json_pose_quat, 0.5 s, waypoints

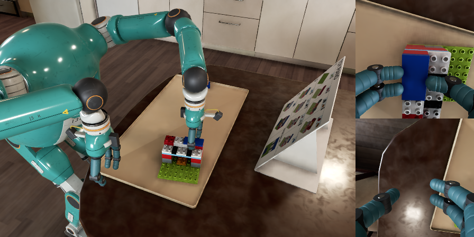R 452 -272 155, 0 -1 -100, -24 97 -1, 41, tips 0 -29 145, 12 29 147, -12 29 147. L 579 7 76, 1 1 -100, 23 -97 -1, 26, tips 0 22 129, 12 -21 129, -12 -21 129. Base. Camera 832 -648 722, -34 71 -62, 90 43 0
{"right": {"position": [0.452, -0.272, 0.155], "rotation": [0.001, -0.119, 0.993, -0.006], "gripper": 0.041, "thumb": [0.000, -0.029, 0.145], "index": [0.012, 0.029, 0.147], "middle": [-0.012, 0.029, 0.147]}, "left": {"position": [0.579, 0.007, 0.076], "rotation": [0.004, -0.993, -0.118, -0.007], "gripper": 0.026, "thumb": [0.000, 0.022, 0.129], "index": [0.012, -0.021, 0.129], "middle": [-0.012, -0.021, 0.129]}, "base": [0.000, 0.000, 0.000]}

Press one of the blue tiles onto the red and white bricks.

{"right": {"position": [0.454, -0.272, 0.154], "rotation": [0.000, -0.119, 0.993, -0.005], "middle": [-0.012, 0.028, 0.147]}, "left": {"position": [0.579, 0.007, 0.077], "rotation": [0.002, -0.992, -0.122, -0.001], "gripper": 0.030, "thumb": [0.000, 0.025, 0.129], "index": [0.012, -0.024, 0.130], "middle": [-0.012, -0.024, 0.130]}}
